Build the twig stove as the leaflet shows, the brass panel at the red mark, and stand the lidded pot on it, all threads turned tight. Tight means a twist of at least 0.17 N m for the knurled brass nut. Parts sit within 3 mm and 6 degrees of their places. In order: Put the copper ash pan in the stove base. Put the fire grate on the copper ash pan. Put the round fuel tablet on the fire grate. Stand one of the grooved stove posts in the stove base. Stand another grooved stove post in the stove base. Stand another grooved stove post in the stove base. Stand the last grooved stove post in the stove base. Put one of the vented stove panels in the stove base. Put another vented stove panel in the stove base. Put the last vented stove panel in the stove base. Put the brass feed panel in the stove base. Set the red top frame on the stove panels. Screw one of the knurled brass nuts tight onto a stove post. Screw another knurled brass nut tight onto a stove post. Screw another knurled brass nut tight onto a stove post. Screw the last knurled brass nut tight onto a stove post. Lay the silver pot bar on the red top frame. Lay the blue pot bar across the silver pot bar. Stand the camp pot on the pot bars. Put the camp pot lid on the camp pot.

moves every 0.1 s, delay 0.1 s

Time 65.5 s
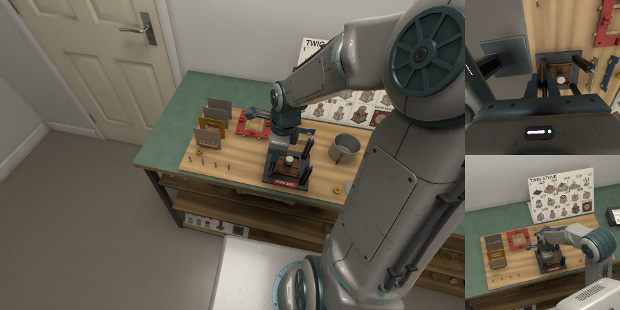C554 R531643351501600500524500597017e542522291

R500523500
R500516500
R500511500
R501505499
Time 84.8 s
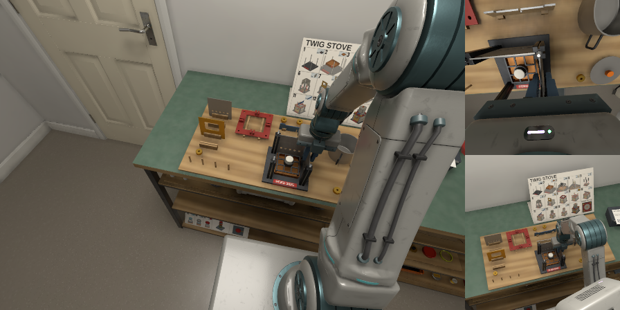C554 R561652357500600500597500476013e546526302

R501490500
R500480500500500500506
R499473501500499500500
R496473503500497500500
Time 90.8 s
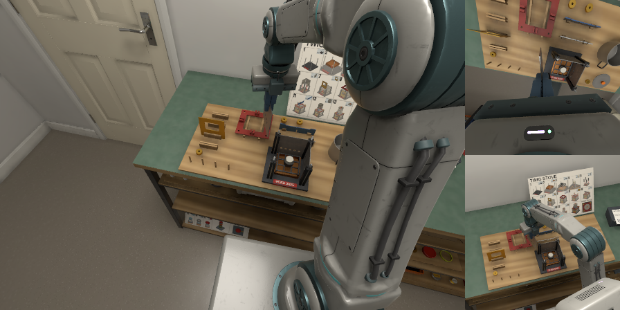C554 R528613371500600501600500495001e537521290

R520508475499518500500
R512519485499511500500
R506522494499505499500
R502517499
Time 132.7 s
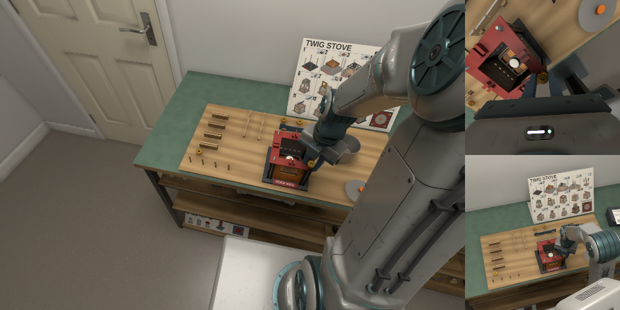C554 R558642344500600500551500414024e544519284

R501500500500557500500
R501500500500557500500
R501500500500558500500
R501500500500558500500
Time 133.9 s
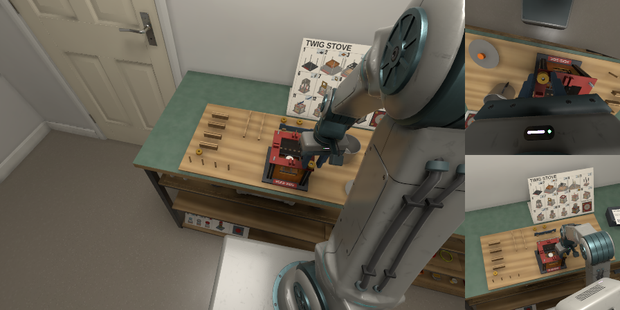C554 R558642344500600500400500493033e540520285

R500500500500444500500
R500500500500442500500
R500499500500442500500
R499499500500443500500
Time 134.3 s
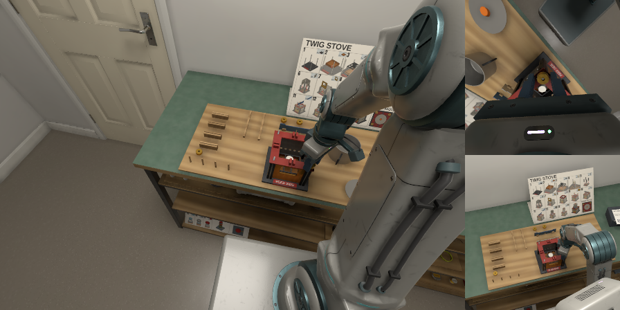C554 R558642344501600501436501424033e542520285

R500500500499443500500
R500501500499442500500
R500500500500442500500
R500500500500442500500
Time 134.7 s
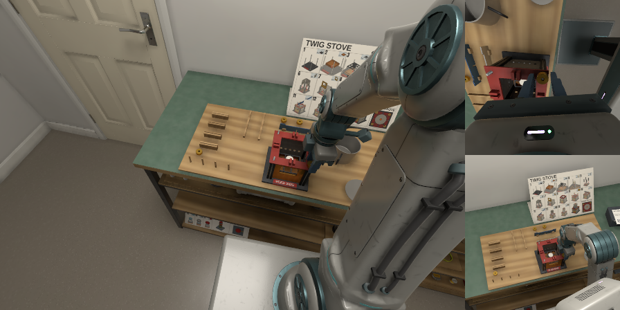C554 R558642344501600500513500401033e544519284

R500500500500443500500
R500500500499443500500
R500500500499442500500
R500500500500442500500
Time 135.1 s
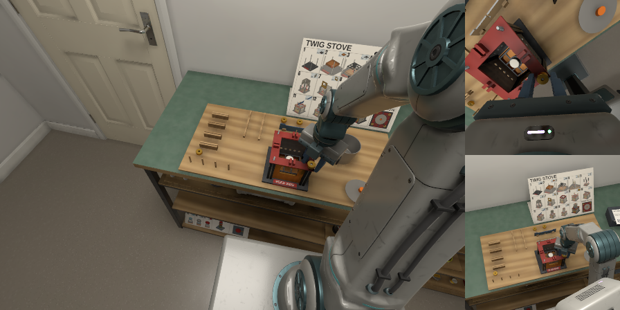C554 R558642344501600500582500443033e545519284

R500500500500443500500
R500500500500443500500
R500500500500442500500
R500500500500442500500
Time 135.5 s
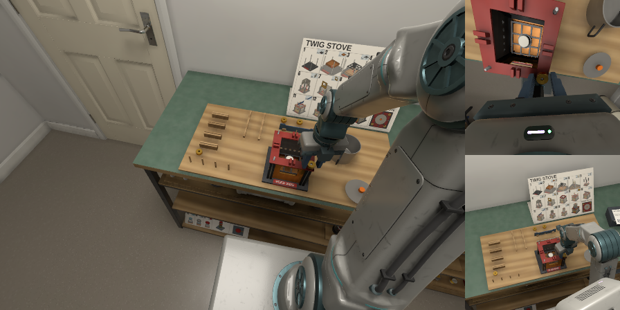C554 R558642344500600501597499523033e547519284

R500500499500442500500
R500500500500443500500
R500500500500443500500
R500500500500442500500
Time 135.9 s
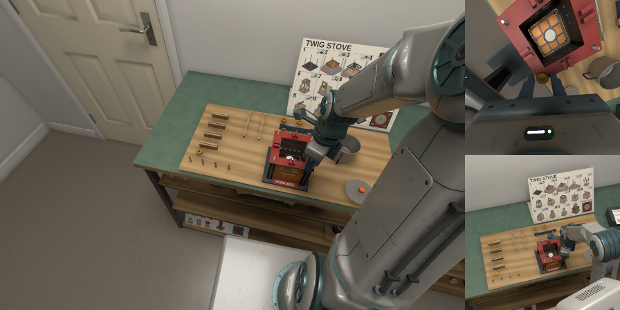C554 R558642344500600501548499588033e549520284

R499500500500442500500
R500500500500443500500
R500500500500443500500
R500499500500442500500
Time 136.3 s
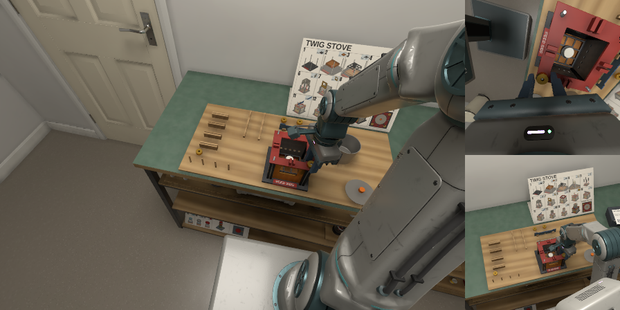C554 R558642344500600500467500595033e551520283

R500499500500442500500
R500500500500446500500
R500500500500466500500
R500500500501487500500
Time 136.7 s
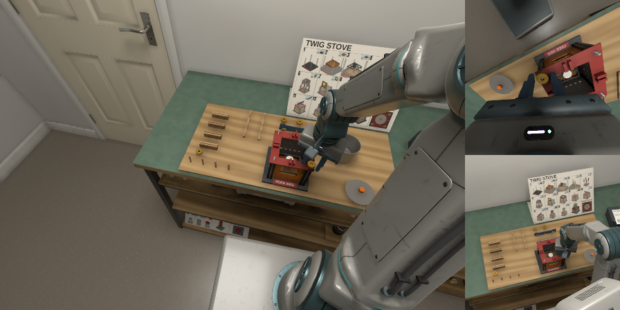C554 R558642344500600500410500544033e553520283

hold
R500500500500500500467
R500501500
hold
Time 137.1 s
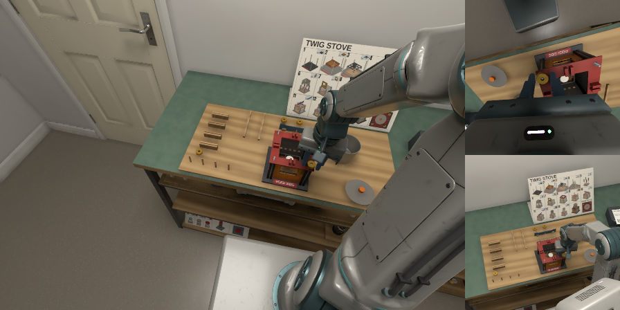C554 R558642344500600501408500539024e553520283

hold
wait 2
R500501500500523500500
R500501500500547500500
R500501500500558500500
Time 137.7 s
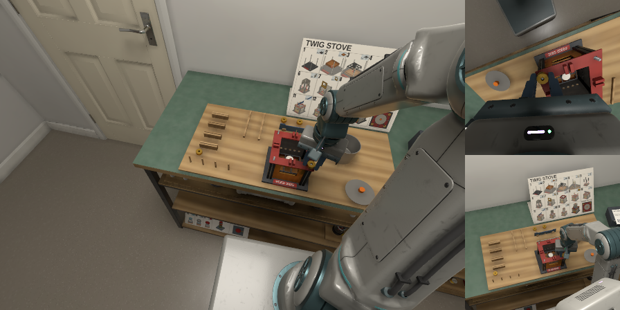C554 R558642344501600501425500566024e552520283

R500501500500558500500
R500501500500558500500
R500501500500559500500
R500501500500559500500
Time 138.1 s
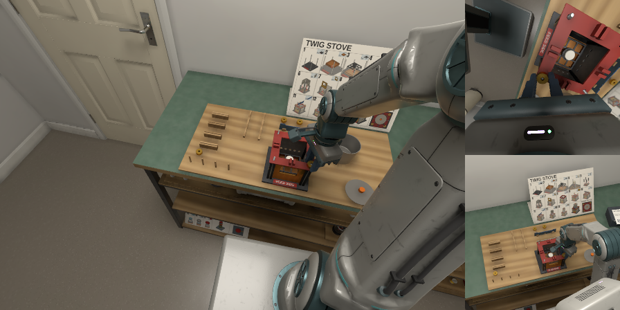C554 R558642344501600501498499600024e550520283

R500501500500559500500
R500501500500558500500
R500501500500558500500
R500501500500559500500
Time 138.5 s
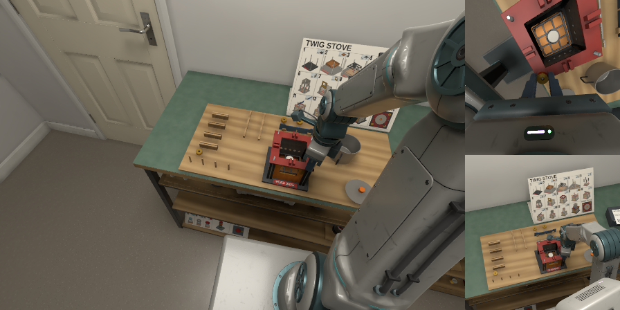C554 R558642344501600500573499569024e548520284

R500501500500559500500
R500501500500559500500
R500501500501558500500
R500501500501558500500
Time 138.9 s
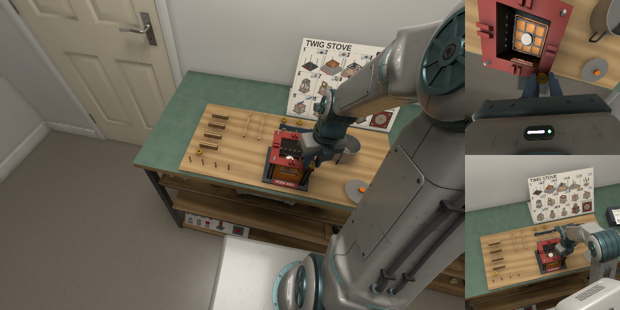C554 R558642344500600500600500492024e546519284

R500501500500559500500
R500500500500559500500
R500500500500558500500
R500500500500557500500
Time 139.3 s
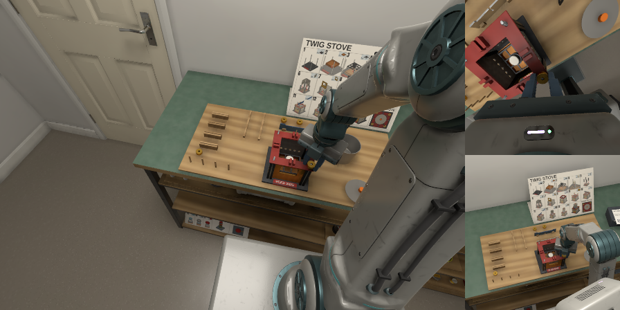C554 R558642344501600500560500420024e544519284

R500500500500558500500
R500500500500558500500
R501500500501558500500
R501500500501557500500
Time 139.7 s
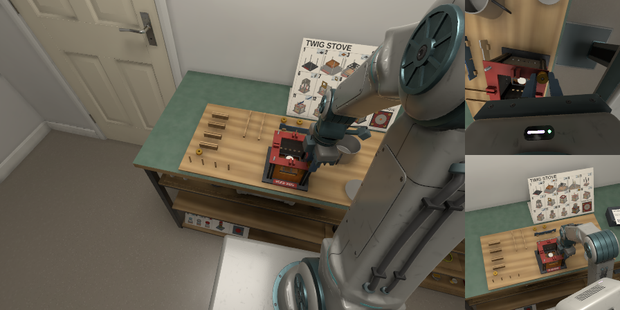C554 R558642344500600500481500402024e543520285

R501500500501557500500
R501500500501558500500
R501500500501558500500
R501500500500558500500
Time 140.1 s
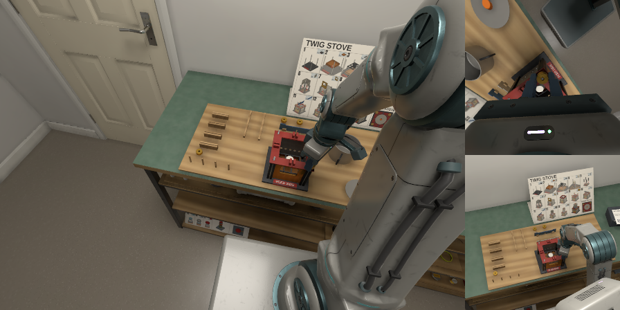C554 R558642344500600500414500448024e541520285

R501500500500554500510
R501500500500534499509
R500500500500513499500
hold
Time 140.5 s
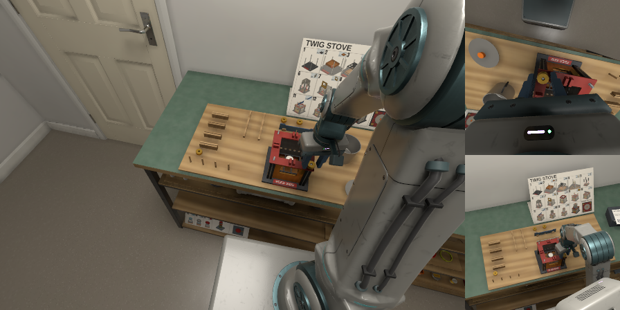C554 R558642344501600500400501498033e539520286

R500500500500496500500
R500500500500476500500
R500500500500456500500
R500500500500445500500
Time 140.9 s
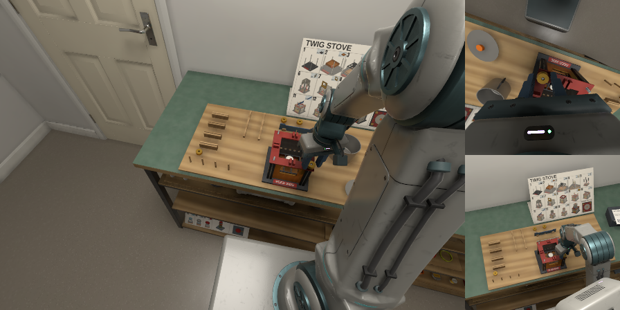C554 R558642344501600501406501466033e540520285

R500500500500442500500
R500500500499442500500
R500500500499443500500
R500500500500443500500
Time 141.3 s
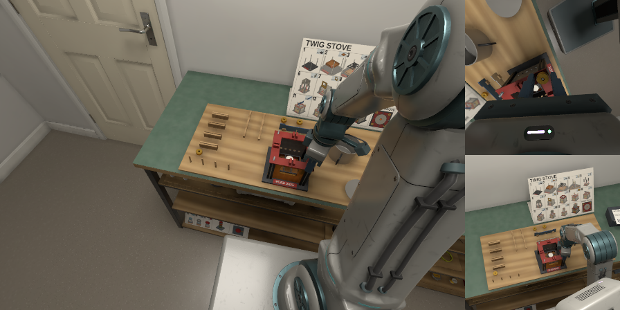C554 R558642344501600500462501408033e542520285

R500500500500442500500
R500500500500442500500
R500500500499442500500
R500500500499442500500
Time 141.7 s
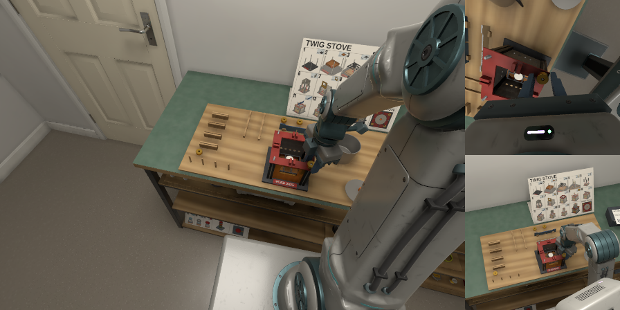C554 R558642344501600501543500410033e544520285

R499500500500443500500
R499500500500443500500
R500500500500442500500
R500500500500442500500
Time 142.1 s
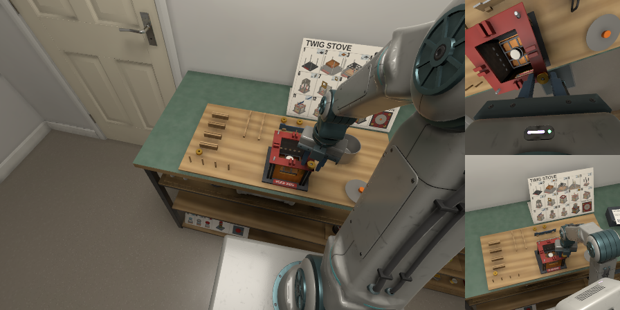C554 R558642344501600501596500472033e546519284

R500500500500443500500
R500500499500443500500
R500500500499442500500
R500500500500442500500
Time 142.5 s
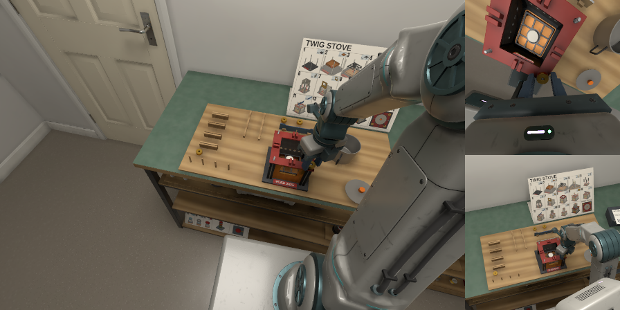C554 R558642344500600500585500552033e548520284

R500500500500442500500
R500499500500443500500
R500500500500443500500
R500500500500442500500
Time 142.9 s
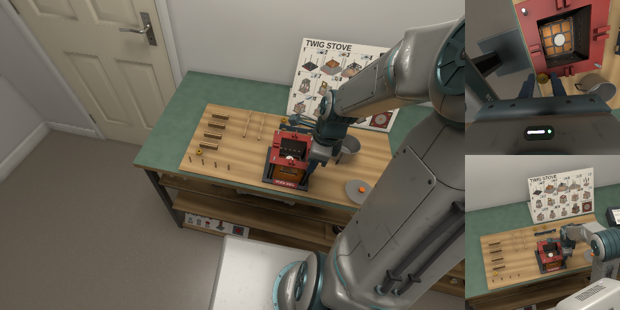C554 R558642344500600500519500598033e550520284

R500500500500442500500
R500500500501442500500
R500500500501446500500
R500500500500466500500
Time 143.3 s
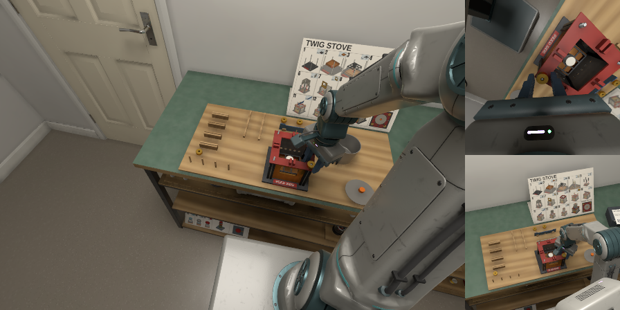C554 R558642344500600501441500581033e552520283

R500500500500487500500
hold
R500500500500500500467
hold
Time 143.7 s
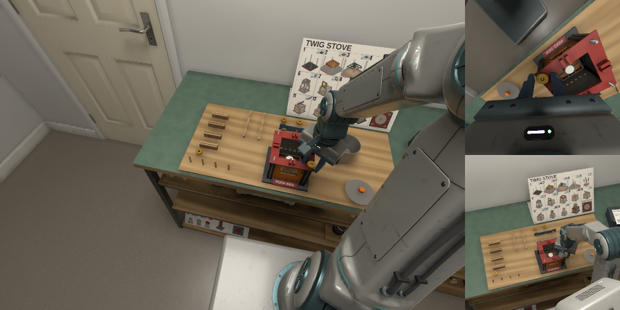C554 R558642344500600501432500573031e552520283

hold
R500501500
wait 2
R500501500500524500500
R500501500500547500500
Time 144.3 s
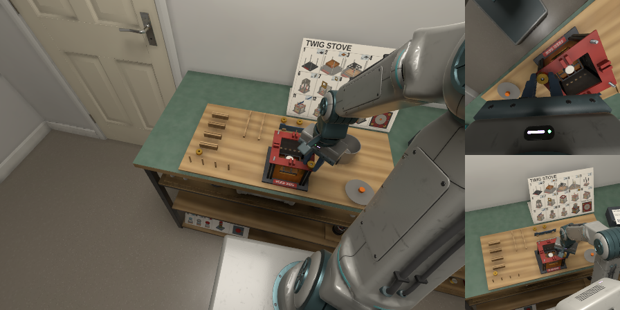C554 R558642344500600501441500581024e552520283

R500501500500557500500
R500501500500558500500
R500501500500558500500
R500501500500558500500
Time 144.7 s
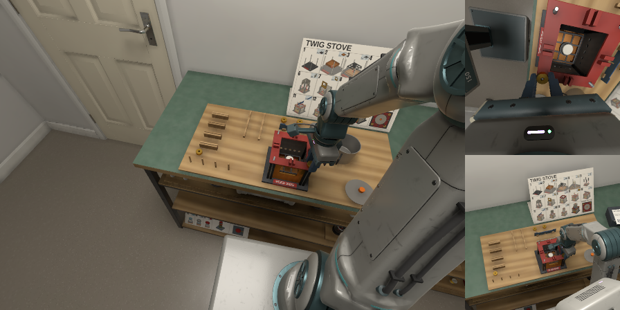C554 R558642344500600501519499598024e550520284

R500501500500558500500
R500501500500559500500
R500500500500559500500
R500500500500558500500
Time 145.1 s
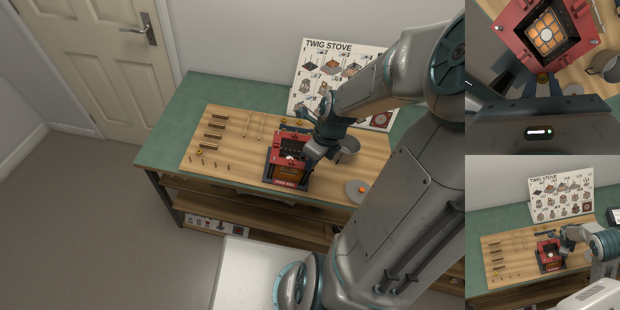C554 R558642344500600500586499551024e548520284

R500500500500558500500
R500500500500558500500
R500500500500558500500
R500500500500558500500
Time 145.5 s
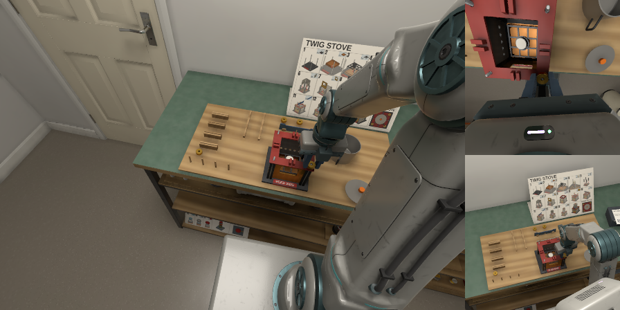C554 R558642344500600500596500470024e546520284

R500500500500558500500
R500500500500558500500
R500500500500558500500
R500500500501558500500
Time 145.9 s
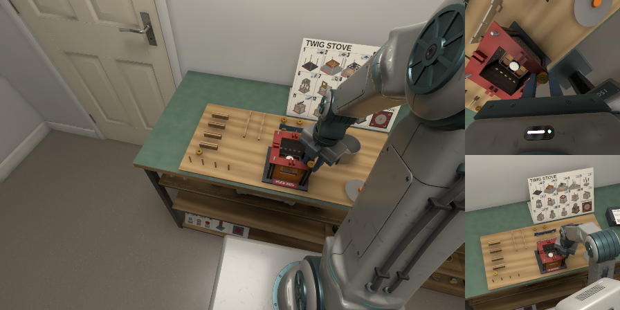C554 R558642344500600500543500410024e544520285

R501500500501559500500
R501500500500559500500
R500500500500559500500
R500500500500559500500
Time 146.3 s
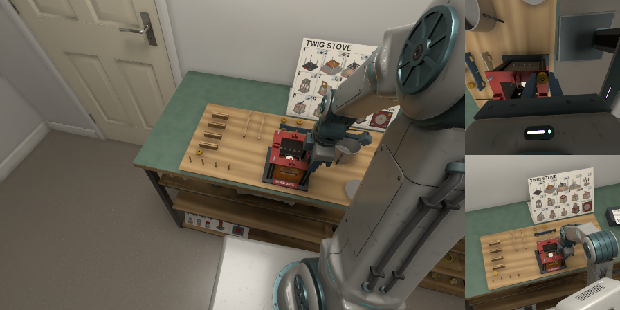C554 R558642344500600500462500407025e542520285

R500500500501559500500
R500500500500558500500
R501500500500559500500
R501500500500555500500
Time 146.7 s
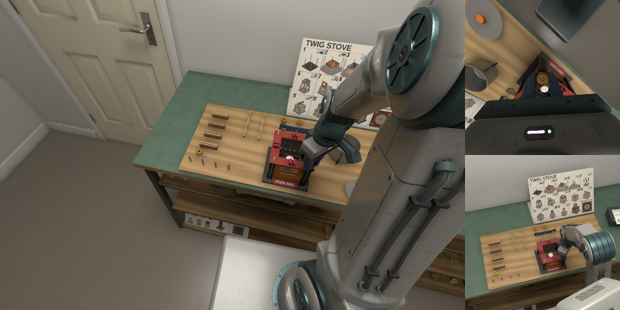C554 R558642344500600500406500466024e540520286

R501500501500536500500
hold
R501500500500503499500
hold
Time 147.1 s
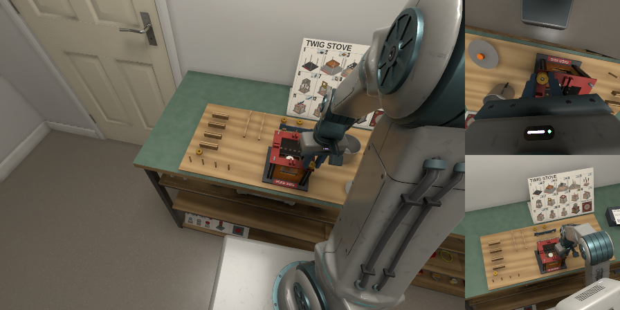C554 R558642344500600500400500498024e539520286

hold
R501500500500500500510
R501500500500500500509
hold
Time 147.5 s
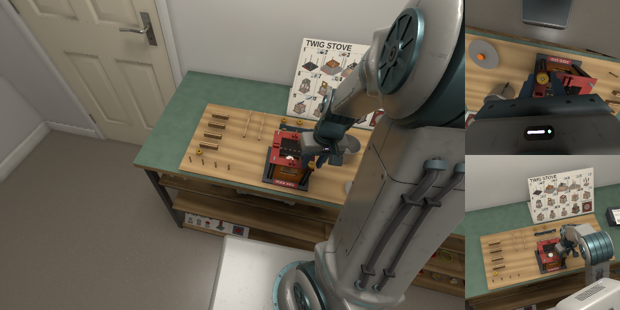C554 R558642344500600500400500498033e539520286

hold
R499499500
R499491500
R499484501500499500507
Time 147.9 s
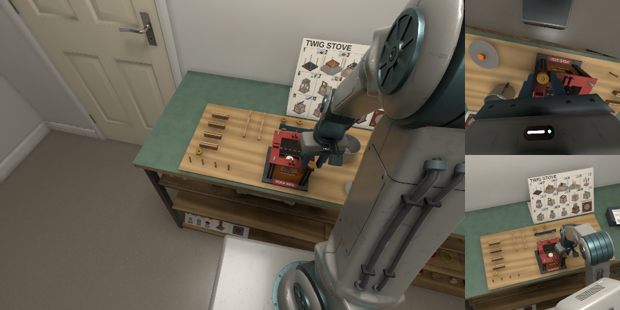C554 R558641344500600500400500498033e539520285

R499483506500495500500
R499488513500489500500
R499494527500479500500
R498498538500470500500
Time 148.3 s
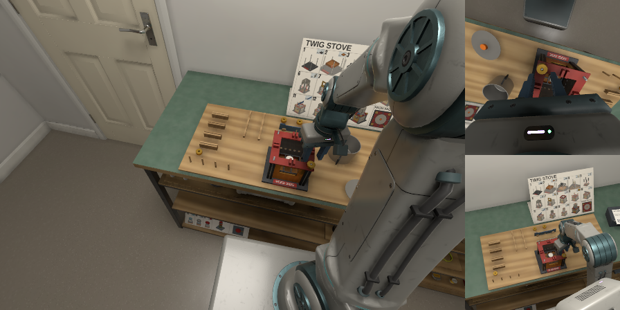C554 R557635350500600500402500481033e539520285

R497501545500464500500
R497501548500462500500
R497501548500461500500
R497502549500461500500
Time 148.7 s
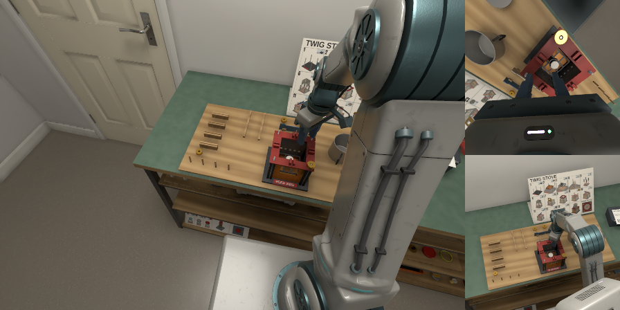C554 R556636369500600500425500433040e539525300

R497504549501461500500
R497507548501461500500
R497515547500462500500
R497523547500463500500
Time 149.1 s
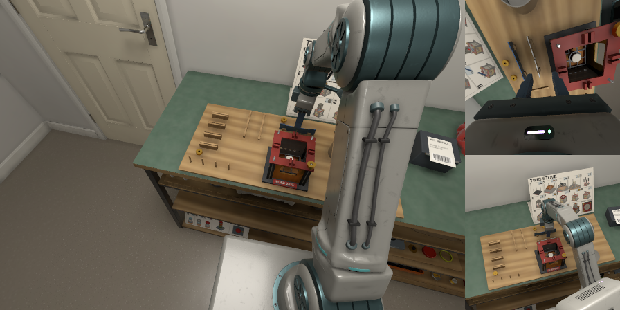C554 R555639389501600500473500404040e541535315

R497530546500464501500
R497532544501465501500
R498533542501466500500
R497532539501468500500
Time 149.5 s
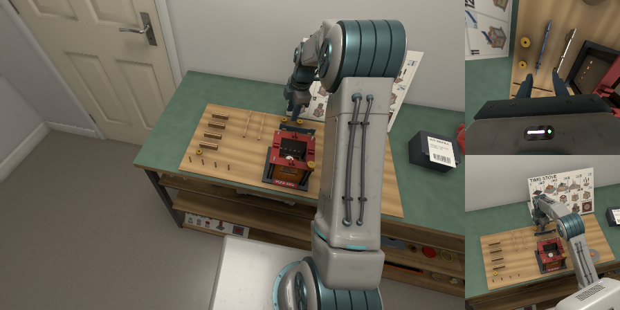C554 R554652408500600500524500403040e545550332

R497530532501474500500
R499526523501481500500
R499520512501490500500
R499515505501496500500
